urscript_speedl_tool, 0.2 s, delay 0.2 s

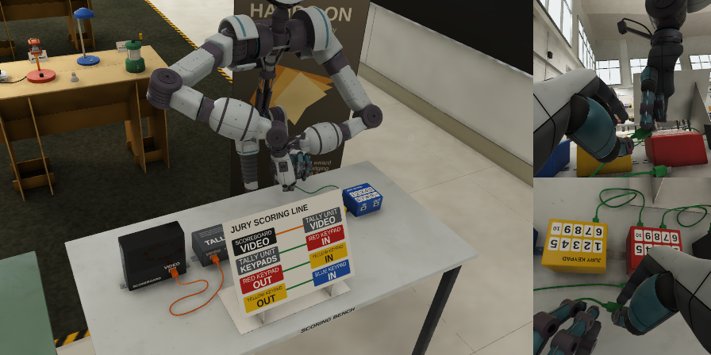R 162 1158 1576, 16 85 50, 10 49 -87, 1, tips 23 42 153, 24 72 155, 9 55 81. L 198 1159 1628, -7 43 -90, -43 81 41, 30, tips 22 -33 153, 30 -83 155, 6 -84 154. Base. Camera 1268, 3 58 81, 100 -6 0

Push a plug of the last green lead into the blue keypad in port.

speedl(in_tool([0.000, 0.000, 0.000, 0.00, 0.00, 0.00]), a=5) # right
rq_move(255) # right
set_thumb([0.000, 0.000, 0.000]) # right
set_index([0.000, 0.000, 0.000]) # right
set_middle([0.000, 0.000, 0.000]) # right
speedl(in_tool([0.026, 0.007, 0.057, 0.02, -0.03, -0.12]), a=5) # left
rq_move(199) # left
set_thumb([-0.001, -0.013, 0.000]) # left
set_index([0.000, 0.014, 0.002]) # left
set_middle([0.001, 0.020, 0.000]) # left
set_base([0.000, 0.000, 0.00])
